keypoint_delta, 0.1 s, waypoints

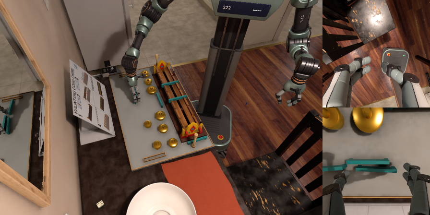R -172 989 935, 0 100 0, 36 0 -93, 123, tips 0 -70 146, 12 69 146, -12 70 146. L 628 832 716, 4 100 -1, -98 4 21, 23, tips 0 20 146, 12 -19 146, -12 -19 147. Base. Camera 1800, 0 77 63, 100 0 0

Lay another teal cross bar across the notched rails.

R500510500500500505500500496i500500500m500499500 L501501500495500501503499499t500500500i500500500m500500500 B500500500
